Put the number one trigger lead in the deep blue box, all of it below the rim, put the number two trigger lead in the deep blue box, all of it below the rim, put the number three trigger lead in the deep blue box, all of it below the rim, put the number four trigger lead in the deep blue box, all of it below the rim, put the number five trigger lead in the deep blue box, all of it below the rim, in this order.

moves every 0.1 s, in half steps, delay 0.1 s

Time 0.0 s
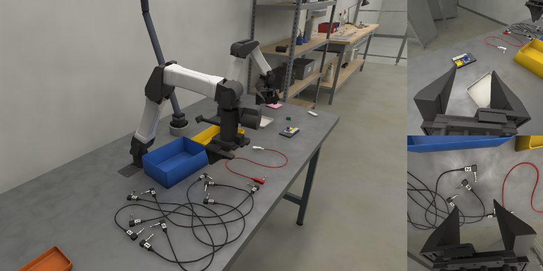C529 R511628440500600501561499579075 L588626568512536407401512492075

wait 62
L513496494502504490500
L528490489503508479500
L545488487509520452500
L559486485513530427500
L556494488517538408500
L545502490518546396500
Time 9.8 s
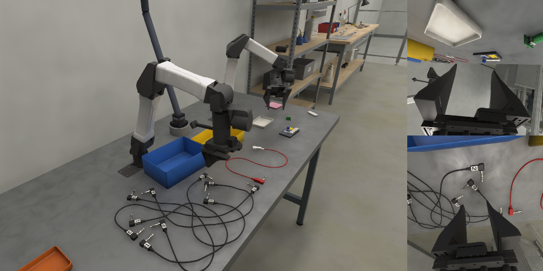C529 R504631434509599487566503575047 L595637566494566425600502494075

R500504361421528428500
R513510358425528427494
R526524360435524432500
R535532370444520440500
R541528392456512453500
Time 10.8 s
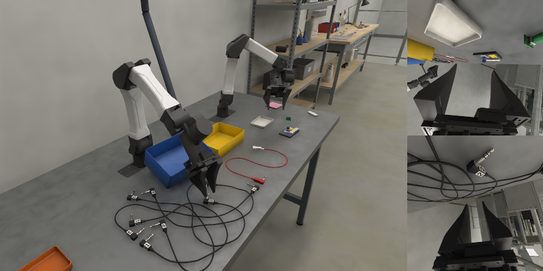C529 R505638405545566440581498558030 L594637566494566425600502494075

hold
hold
hold
hold
hold
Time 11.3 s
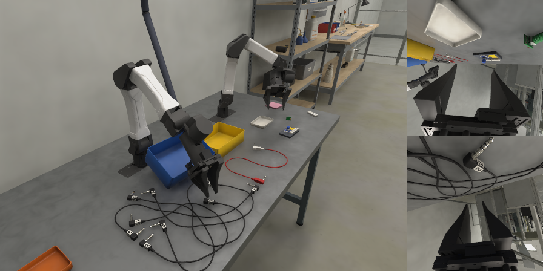C529 R506638404546564439581497558030 L594637566494566425600502494075

hold
hold
hold
hold
hold
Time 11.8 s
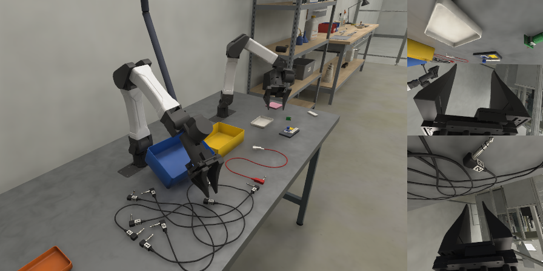C529 R506638404546564439581497558030 L594637566494566425600502494075

hold
hold
hold
hold
hold
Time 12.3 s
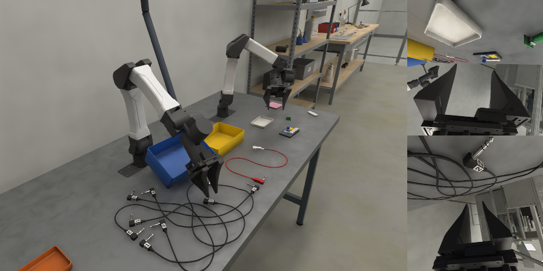C529 R506638404546564439581497558030 L594637566494566425600502494075

hold
hold
hold
hold
hold
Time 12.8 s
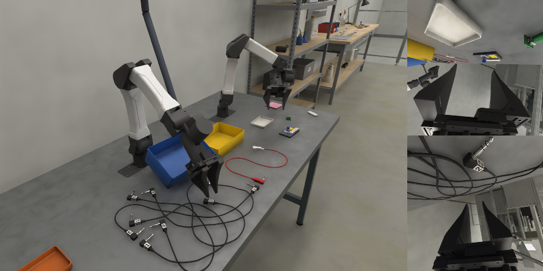C529 R506638404546564439581497558030 L594637566494566425600502494075

hold
hold
hold
hold
hold
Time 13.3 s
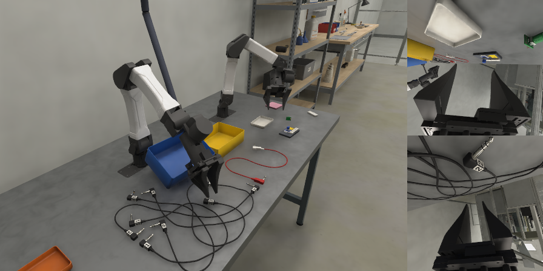C529 R506638404546564439581497558030 L594637566494566425600502494075

hold
hold
hold
hold
hold
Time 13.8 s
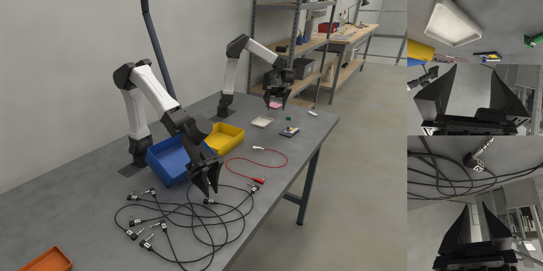C529 R506638404546564439581497558030 L594637566494566425600502494075

hold
hold
hold
hold
hold
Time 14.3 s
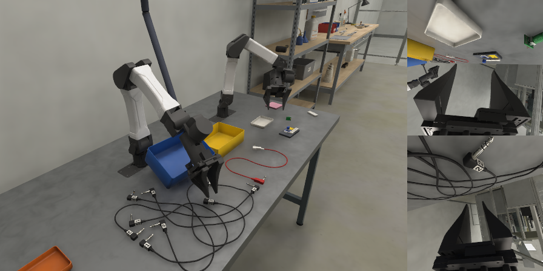C529 R506638404546564439581497558030 L594637566494566425600502494075

hold
hold
hold
hold
hold
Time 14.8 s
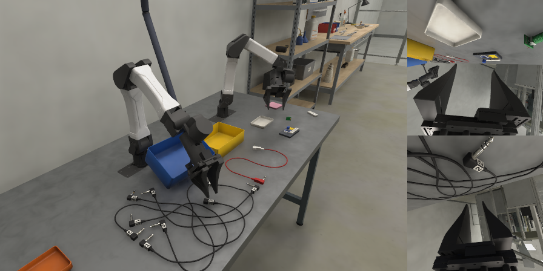C529 R506638404546564439581497558030 L594637566494566425600502494075

hold
hold
hold
hold
hold
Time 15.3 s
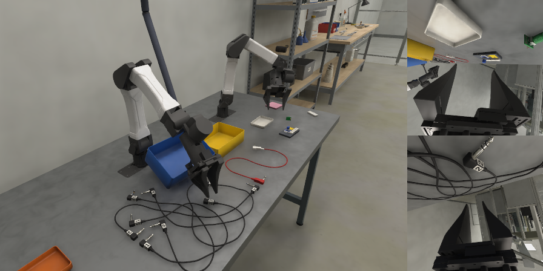C529 R506638404546564439581497558030 L594637566494566425600502494075

hold
hold
hold
hold
hold
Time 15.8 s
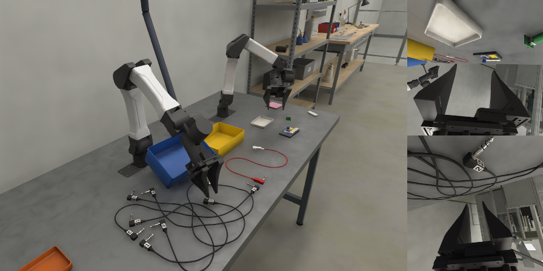C529 R506638404546564439581497558030 L594637566494566425600502494075

hold
hold
hold
hold
hold
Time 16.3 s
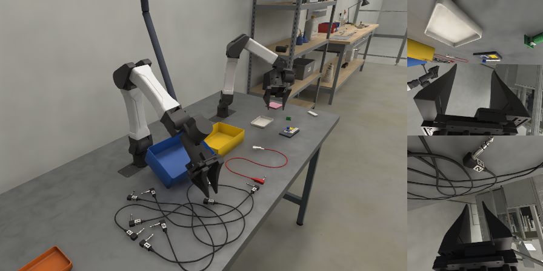C529 R506638404546564438581497558030 L594637566494566425600502494075

hold
hold
hold
hold
hold
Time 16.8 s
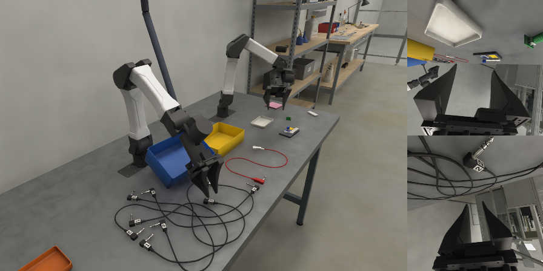C529 R506638404546564438581497558030 L594637566494566425600502494075

hold
hold
hold
hold
hold
